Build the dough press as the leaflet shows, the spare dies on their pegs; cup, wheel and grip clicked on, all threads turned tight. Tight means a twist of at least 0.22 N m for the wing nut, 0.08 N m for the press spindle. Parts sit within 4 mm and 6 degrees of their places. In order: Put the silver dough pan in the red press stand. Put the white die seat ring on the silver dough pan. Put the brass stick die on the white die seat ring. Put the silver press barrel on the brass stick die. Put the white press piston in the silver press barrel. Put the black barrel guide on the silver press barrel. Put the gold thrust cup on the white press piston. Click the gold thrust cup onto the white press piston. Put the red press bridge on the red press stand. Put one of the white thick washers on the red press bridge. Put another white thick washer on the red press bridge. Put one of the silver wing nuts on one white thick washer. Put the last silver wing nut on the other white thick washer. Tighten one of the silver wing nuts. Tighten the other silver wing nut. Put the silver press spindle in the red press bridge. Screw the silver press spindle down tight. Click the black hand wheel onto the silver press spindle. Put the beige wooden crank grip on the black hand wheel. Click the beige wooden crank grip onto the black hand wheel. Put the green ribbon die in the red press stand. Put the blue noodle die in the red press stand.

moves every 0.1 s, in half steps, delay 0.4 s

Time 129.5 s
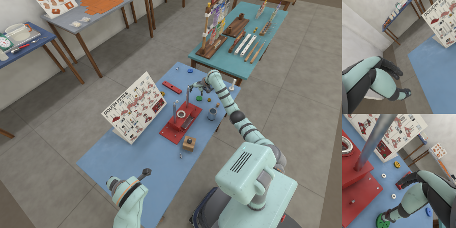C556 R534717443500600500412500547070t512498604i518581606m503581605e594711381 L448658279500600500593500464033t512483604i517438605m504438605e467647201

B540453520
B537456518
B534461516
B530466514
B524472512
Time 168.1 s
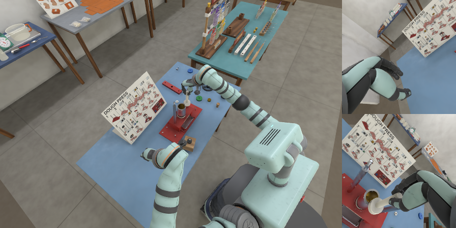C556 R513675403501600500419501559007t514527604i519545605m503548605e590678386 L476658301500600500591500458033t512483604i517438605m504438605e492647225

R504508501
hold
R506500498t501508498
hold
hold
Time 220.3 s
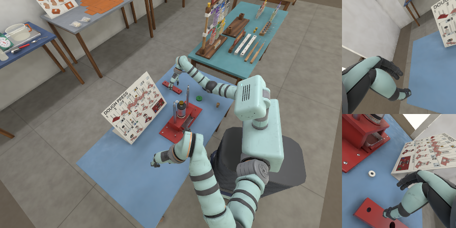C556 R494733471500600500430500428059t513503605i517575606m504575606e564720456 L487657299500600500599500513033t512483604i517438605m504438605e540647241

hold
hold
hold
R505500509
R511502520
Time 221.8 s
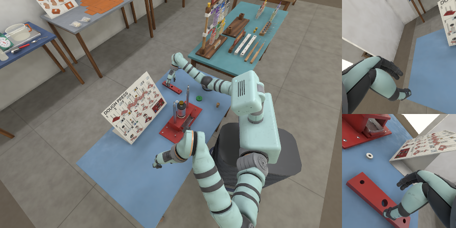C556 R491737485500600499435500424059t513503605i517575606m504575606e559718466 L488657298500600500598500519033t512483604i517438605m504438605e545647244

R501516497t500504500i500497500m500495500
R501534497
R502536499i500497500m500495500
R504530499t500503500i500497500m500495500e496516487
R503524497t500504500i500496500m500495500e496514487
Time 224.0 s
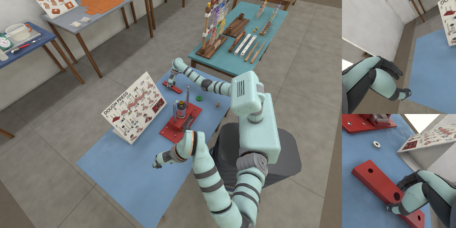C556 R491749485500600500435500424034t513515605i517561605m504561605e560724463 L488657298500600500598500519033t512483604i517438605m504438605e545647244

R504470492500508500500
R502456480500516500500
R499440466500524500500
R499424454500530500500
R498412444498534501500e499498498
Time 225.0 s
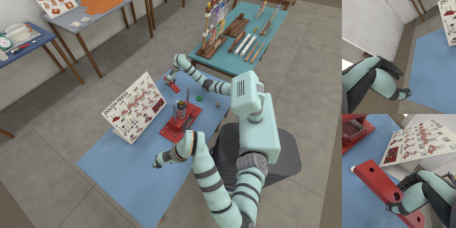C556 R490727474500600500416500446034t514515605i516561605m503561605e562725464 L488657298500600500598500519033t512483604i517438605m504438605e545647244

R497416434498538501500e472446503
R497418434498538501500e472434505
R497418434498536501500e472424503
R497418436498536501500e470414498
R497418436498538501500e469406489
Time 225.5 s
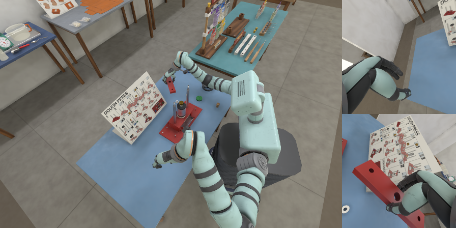C556 R488704455500600501402500478034t512515605i516561605m503561606e559716468 L488657298500600500598500519033t512483604i517438605m504438605e545647244

R497416434498538501500e471396482
R498416433498536501500e480384479
R499422441499532503500e484394472
R500432451499526503500e489410468
R500452464498518501500e492434471
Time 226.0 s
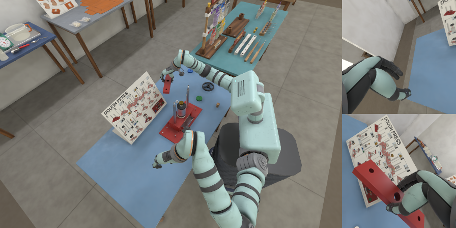C556 R486683437501600500401501514034t512515605i516561605m503561606e552692468 L488657298500600500598500519033t512483604i517438605m504438605e545647244

R501468478498512501500e495464480
R501482491e496484489
Re496500495
hold
hold
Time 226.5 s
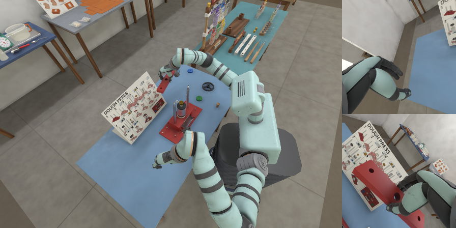C556 R485667423500600500408500539034t512515605i516561605m503561606e549665462 L488658298500600500598500519033t512483604i517438605m504438605e545647244

R504496501
hold
B498503497
B493514488
B486527475
B479538464
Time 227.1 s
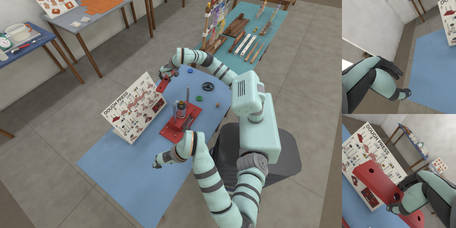C556 R485666423500600500408500540034t512515605i516561605m503561606e549663461 L488658298500600500598500519033t512483604i517438605m504438605e545647244

R508488485503500501500 B476545459
B475547458
B477543461
B482535468
B489522480
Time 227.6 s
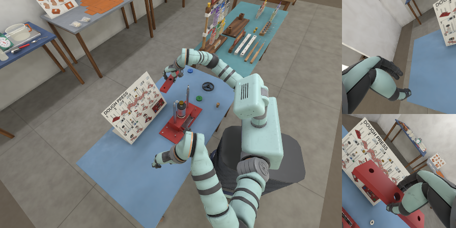C556 R494667422500600499411500546034t512515605i516561605m503561606e561662454 L488658297500600500599500512033t512483604i517438605m504438605e542647238

B496508492
hold
hold
R506492498
hold
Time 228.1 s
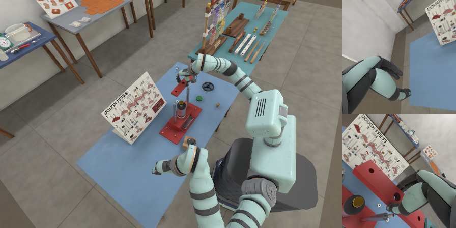C556 R510666413500600500418500557034t512515605i516561605m503561606e580663439 L488658290500600501600500499033t512483604i517438605m504438605e533647228

hold
hold
hold
hold
hold
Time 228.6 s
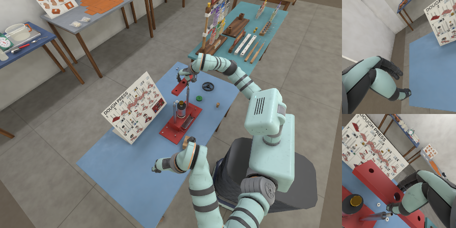C556 R511666415500600500418500557034t512515605i516561605m503561606e581663439 L488657292500600500600500499033t512483604i517438605m504438605e534647228

R502488487
R498486475
R492490458
R488498447
R492506456
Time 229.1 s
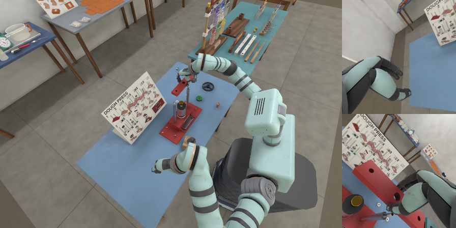C556 R511667415500600500418500557034t512515605i516561605m503561606e581663439 L488658292500600500600500499033t512483604i517438605m504438605e534647228

R498512475
R503512490
R504510499
R504506501
hold
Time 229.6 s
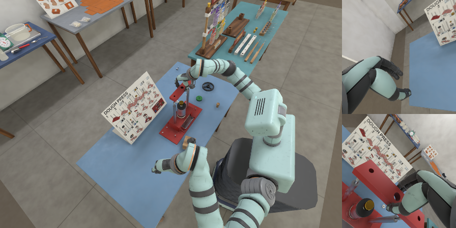C556 R508667404500600500418500558034t512515605i516561605m503561606e576659434 L488658292500600500600500499033t512483604i517438605m504438605e534647228

R502496499
hold
hold
hold
hold
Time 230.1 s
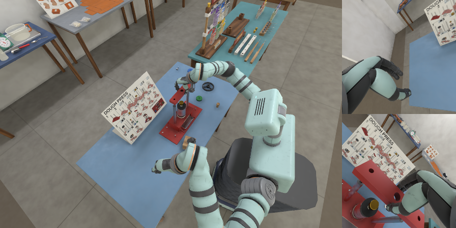C556 R508670403500600500418500558034t512515605i516561605m503561606e576661435 L488658292500600500600500499033t512483604i517438605m504438605e534647228

R504494501
R506494500
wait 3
R502496499
R500498500e487512494
R502500499
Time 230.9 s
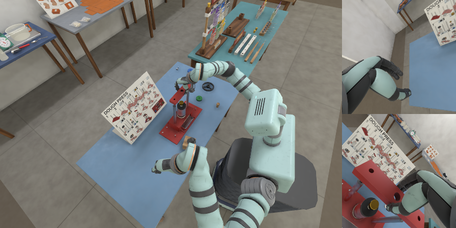C556 R508670403500600500418500557034t512515605i516561605m503561606e576661435 L488658292500600500600500499033t512483604i517438605m504438605e534647228

R502502499500498500500
R504502499
R504502499
R504500499
R504500499
hold
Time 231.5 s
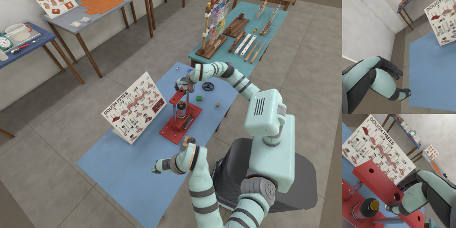C556 R507672403500600500418500557034t512515605i516561605m503561606e575663435 L488658292500600500600500499033t512483604i517438605m504438605e533647228

hold
Rt503534488m501486495
hold
R504496501
R504502501
R502508499
R502518499
R504524501
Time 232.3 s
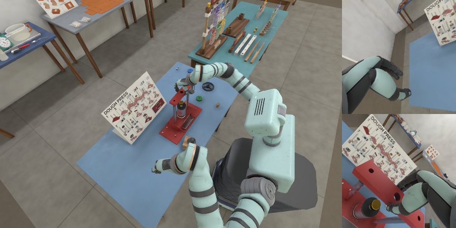C556 R507673403500600500418500557034t512515605i517561605m504561606e575664435 L488658292500600500600500499033t512483604i517438605m504438605e533647228

R504520501
R504512501
R504504499
R504502499
hold
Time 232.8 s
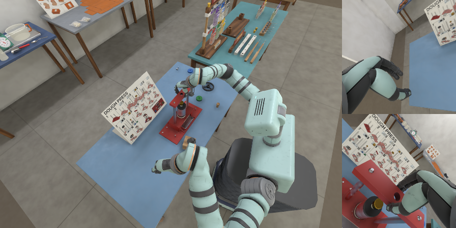C556 R507678403500600500418500557034t512515605i517561605m504561606e576667436 L488658292500600500600500499033t512483604i517438605m504438605e533647228

hold
R503500501t502526492i500483495m500489496
Rt501509499i500494499m500496499
R502498499t500499500i500501500m500501500
Rt500499500i500502500m500501500
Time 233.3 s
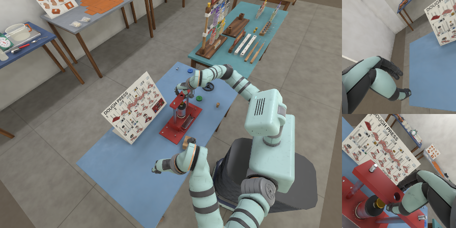C556 R507681403500600500418500557034t512515605i517561605m504561605e576668437 L488658292500600500600500499033t512483604i517438605m504438605e533647228

Rt500499500i500502500m500502500
Rt500499500i500502500m500502500
Rt500495500i500505500m500506500
Rt500491499i500509500m500509500
Rt500494500i501507500m500507500
R504496501t501498500
hold
Rt500502500
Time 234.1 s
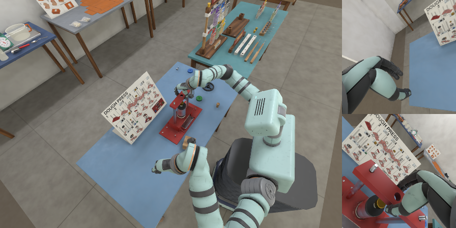C556 R507681403500600500418500557042t512511605i517565605m504565606e576668437 L488658292500600500600500499033t512483604i517438605m504438605e533647228

R503494501
R503486501t500501500
R504474499
R504460499e491482486
R504452501e490480484
R503462503
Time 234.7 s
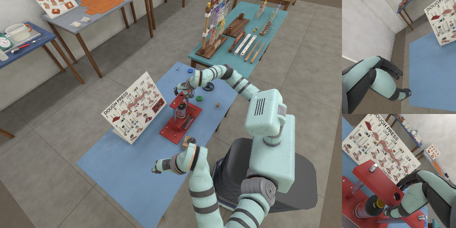C556 R507681403500600500418500557053t513506604i518572605m504572606e576668437 L488658292500600500600500499033t512483604i517438605m504438605e533647228

R505476509500498500500
R510480524500496500500
R515478545500494500500
R523478568500494500500
R527482586500492500500e531530534
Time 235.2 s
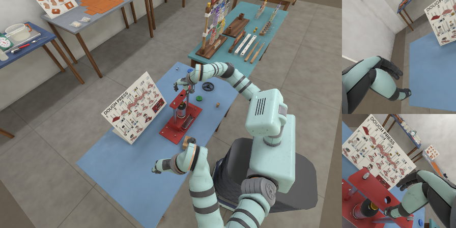C556 R507671403500600500418500557053t513507605i518572605m504572606e576663435 L488657292500600500600500499033t512483604i517438605m504438605e534647228

R530496595500490500500e531544536
R528514596500490500500e533552535
R524534591501490502500
R522552583502490499500
R521564575502492499500
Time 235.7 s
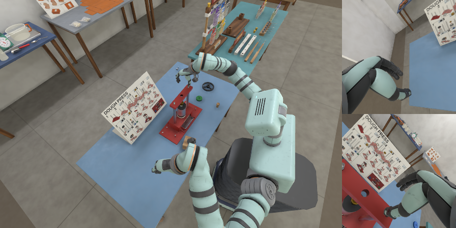C556 R512666418500600500414500552053t513507605i518572605m504572606e582665441 L488657292500600500600500499033t512483604i517438605m504438605e533647228

R518574566500494500500e529574518
R515582556500494500500e527578512
R513586551502494499500e528576507
R511588545502494499500e528572501
R509590539500496500500e527570497
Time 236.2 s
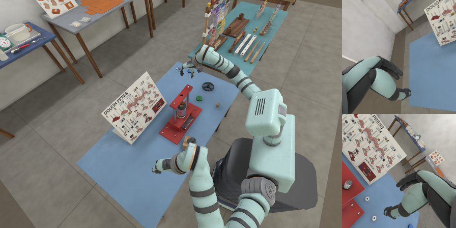C556 R518678443500600500410500543053t513507605i518572605m504572606e594682451 L488657292500600500600500499033t512483604i517438605m504438605e533647228

R510594535500496500500e525570494
R508596531e524568490
R506596525500496500500e522564484
R506596519
R504586513502498499500
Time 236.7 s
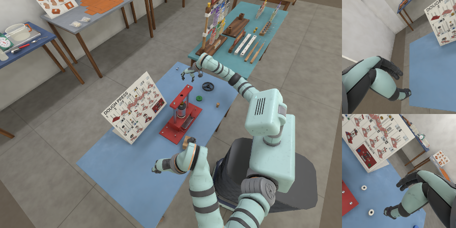C556 R521703457500600500408500538053t513507605i518572605m504572606e603702453 L488657292500600500600500499033t512483604i517438605m504438605e534647228

R503570508502498499500
R503548501
R502526499
R502510499
hold
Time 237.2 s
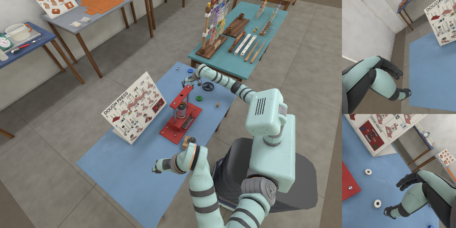C556 R523731464500600500406500535053t513507605i518572605m504572606e610719449 L489657292500600500600500499033t512483604i517438605m504438605e534647228

hold
hold
hold
R499496498
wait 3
R501510497t500505500i500495500m500495500
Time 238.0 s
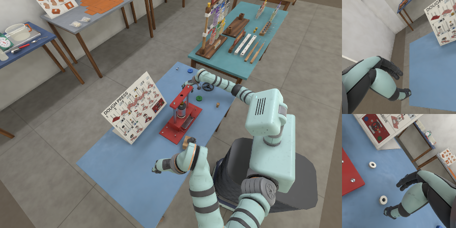C556 R523739465500600500406500535053t513507605i518572605m504572606e612723447 L488657292500600500600500499033t512483604i517438605m504438605e534647228

R499524498
R500528500t500505500i500495500m500495500
R502524499t500504500i500495500m500495500
R501520497t500504500i500495500m500494500
R501518497501498502500t500504500i500495500m500494500
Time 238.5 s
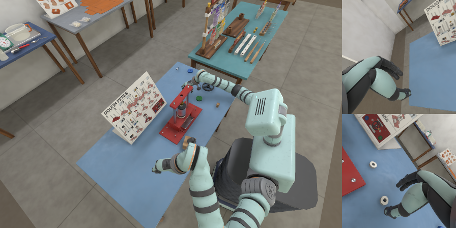C556 R522741464500600500406500535049t513509605i518570605m504570606e612723447 L489657292500600500600500499033t512483604i517438605m504438605e534647228

R502514499t500504500i500495500m500494500
R502512499t500504500i500494500m500494500
R502510499t500504500i500494500m500494500
R502506499t500504500i500494500m500494500
R501502497t500505500i500494500m500494500
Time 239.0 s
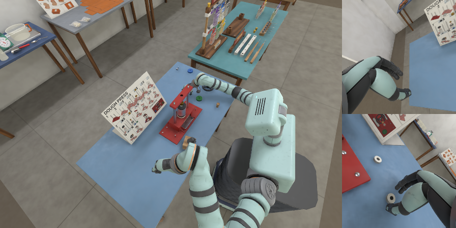C556 R522748464500600500406500534035t513515605i518562605m504562606e613727445 L488657292500600500600500499033t512483604i517438605m504438605e534647228

R501500497t500505500i500494500m500494500e492508494
Rt500505500i500494500m500494500
Rt500506500i500494500m500494500
Rt500501500i500498500
Rt500506499i500496499m500499499
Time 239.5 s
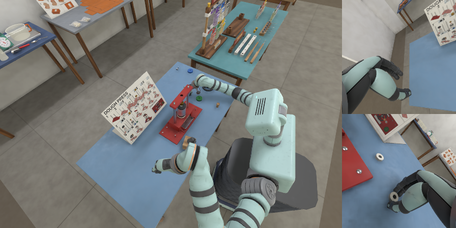C556 R522750464500600500406500534020t513520605i518554606m504553606e613728445 L489657292500600500600500499033t512483604i517438605m504438605e534647228

Rt501510497i500494497m500498498
Rt501514496i500492497
Rm500497498
Ri499491497m500496498
Rt501513497
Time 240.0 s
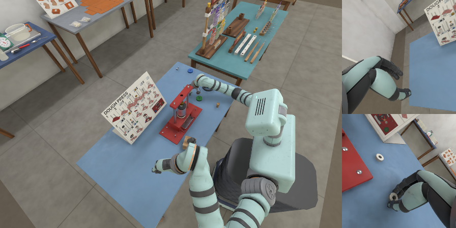C556 R522750464500600500406500534016t513521605i518550606m504548606e613729444 L488657292500600500600500499033t512483604i517438605m504438605e533647228

hold
R503498501
R503490501
R502476499
R500450494
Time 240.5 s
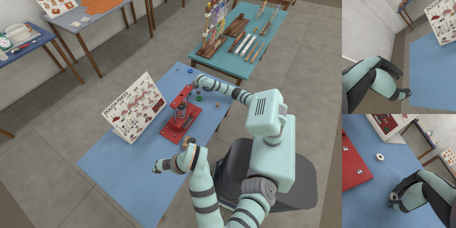C556 R522750464500600500406500534014t512522605i518550606m503548605e613729444 L489657292500600500600500499033t512483604i517438605m504438605e533647228

R500428487t501511497i500492497m500497499
R501412477t501510498i500493498
R498402469
R497400465
R498398463t501512497i499492497e466450512
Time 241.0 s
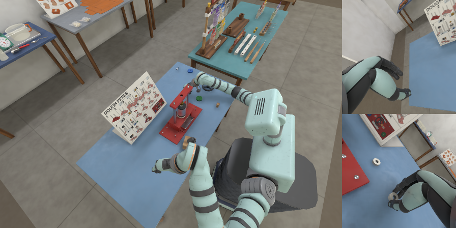C556 R522743464500600500406500534014t512523605i518550606m503548605e612726446 L488657292500600500600500499033t512483604i517438605m504438605e533647228

R497398461t501513497i499491497e463446508
R498400463m501496499e465438508
R498398463t502513496e466434505
R498398463e465432501
R498400463m500496498e465430497
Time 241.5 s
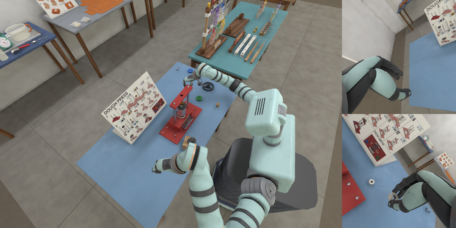C556 R521716455500600500406500534014t512522605i518550606m503548605e606713450 L488657292500600500600500499033t512483604i517438605m504438605e533647228

R497400459e466428493
R499402454e466426488
R500408449t501512497e467430484
R500418439t501513497i499490497e468434479
R499432429e471440478
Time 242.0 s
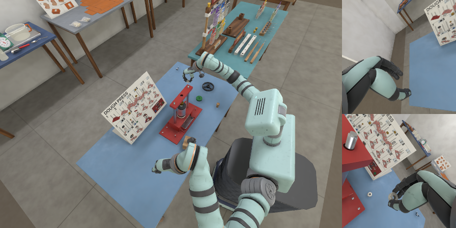C556 R519689444500600500406500534014t513523604i518550606m504548606e597694452 L488657292500600500600500499033t512483604i517438605m504438605e533647228

R498460427e474458479
R500488432e478482484
R503502453
R504508473
R502510489t501511497i499492497m500497499
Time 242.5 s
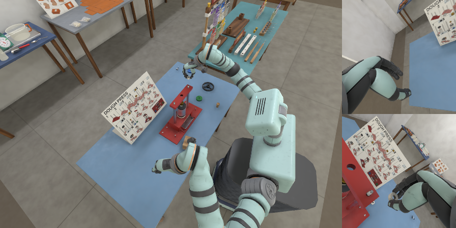C556 R519667428500600500406500534014t513523605i518550606m504548605e590673448 L488658292500600500600500499033t512483604i517438605m504438605e534647228

R503512497t501510498i499493497m500498499
R502508499
R502502499
hold
hold
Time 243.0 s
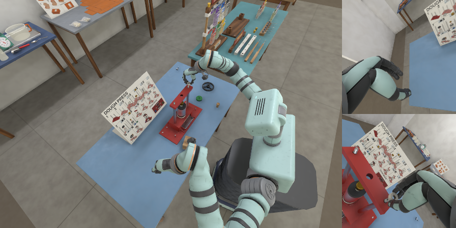C556 R518669418500600500406500534014t513522605i518550606m503548605e587671446 L488657292500600500600500499033t512483604i517438605m504438605e533647228

hold
hold
R503498501
R504498501
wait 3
R501500502
R499502504501502502500
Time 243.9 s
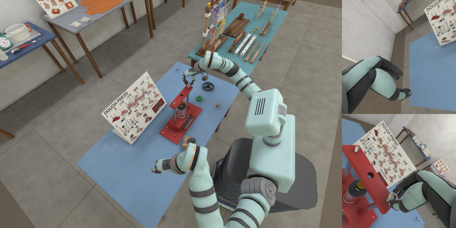C556 R518671418500600500406500534014t513522605i517550606m503548605e588672446 L488657292500600500600500499033t512483604i517438605m504438605e533647228

R501504502
R502504499
R502504499
R502504499
R504504499
R504502499
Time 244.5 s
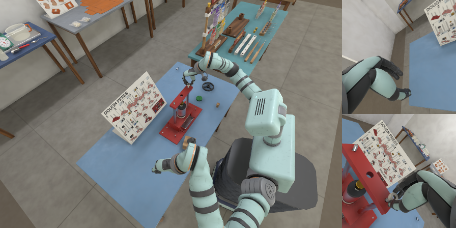C556 R518672419499600500406499535014t513522605i517550606m503548605e588673446 L488657292500600500600500499033t512483604i517438605m504438605e533647228

R503500501
hold
hold
Rt500510497i500493498
hold
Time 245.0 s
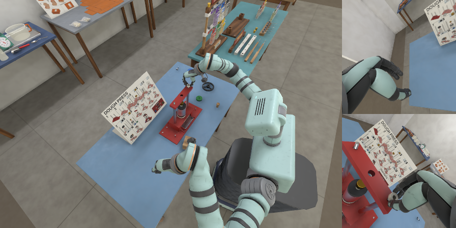C556 R518673419499600500406499535014t513522605i517550606m503548605e588674447 L488657292500600500600500499033t512483604i517438605m504438605e533647228

R502502499
R502506499
R504508499
R504508499
R502506499
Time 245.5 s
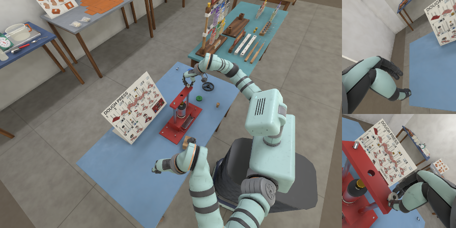C556 R518674419499600500406499535014t512523604i518550606m503548605e588674447 L488657292500600500600500499033t512483604i517438605m504438605e533647228

R502504499
hold
hold
hold
Re507488502
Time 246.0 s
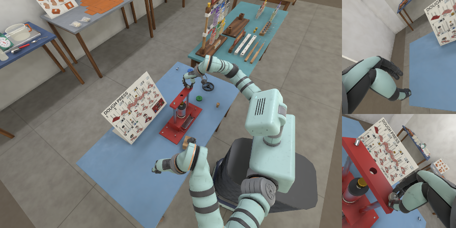C556 R518677419499600500406499535014t512523604i518550606m503549605e589676447 L488657292500600500600500499033t512483604i517438605m504438605e533647228

Re521466506
Rt501511498i499492497e527456506
Ri499491497m500497499e527458504
Rt502513497m500496499e523458501
hold
hold
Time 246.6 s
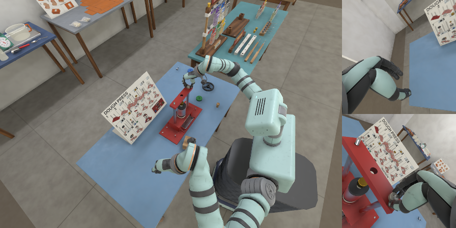C556 R518677419499600501406499535014t512523604i518550606m503549605e591672448 L488657292500600500600500499033t512483604i517438605m504438605e534647228

Ri499490497
Ri499491497
Rt500506499i500496499m500498500
Rt499500500i501500500m500501500
Rt500499500i500501500
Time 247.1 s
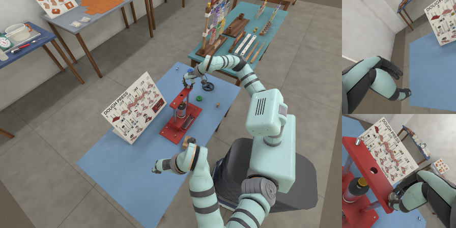C556 R518677419499600500406499535014t512523605i518550606m503548606e597664449 L488657292500600500600500499033t512483604i517438605m504438605e533647228

Rt500499500i500502500m500502500
Rt500498500i500502500m500503500
Rt500497500i500504500m500504500
Rt500491499i500511499m500514499
Rt501486499i500517498m500516499
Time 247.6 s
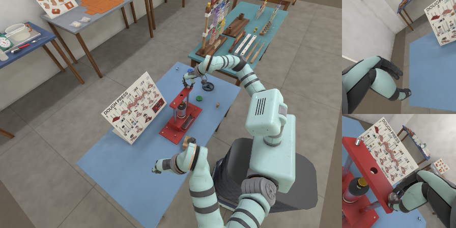C556 R518677419499600500406499535016t512521605i518551606m503549606e597664449 L488657292500600500600500499033t512483604i517438605m504438605e533647228

Rt501490499i500517498m500512499
Rt500497500i500507500
Rt500503500i500499500
Ri500496501
hold
